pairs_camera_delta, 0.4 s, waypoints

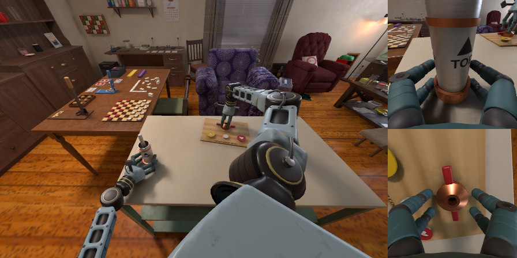R 207 -42 822, 0 73 68, 39 -63 68, 62, tips 19 -39 131, 19 39 131, -19 39 131, -19 -39 131. L -225 142 641, 30 -51 81, 95 20 -22, 53, tips 19 35 131, 19 -34 131, -19 -36 131, -19 36 131. Base. Head -53 42. Camera 572, 0 -74 -68

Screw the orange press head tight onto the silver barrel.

R: position x=+0 y=+17 z=+15 rotation rx=+0.1 ry=-0.1 rz=+0.1 grip=-18 thumb thumb_x=+0 thumb_y=+11 thumb_z=-1 index index_x=+0 index_y=-14 index_z=-1 middle middle_x=+0 middle_y=-14 middle_z=-1 ring ring_x=+0 ring_y=+14 ring_z=-1 | L: position x=+0 y=+0 z=+0 grip=+1 thumb thumb_x=+0 thumb_y=+0 thumb_z=+0 index index_x=+0 index_y=-1 index_z=+0 middle middle_x=+0 middle_y=+40 middle_z=-13 ring ring_x=+0 ring_y=-41 ring_z=-13 | base forward=+0 left=+0 turn_left=+0.0
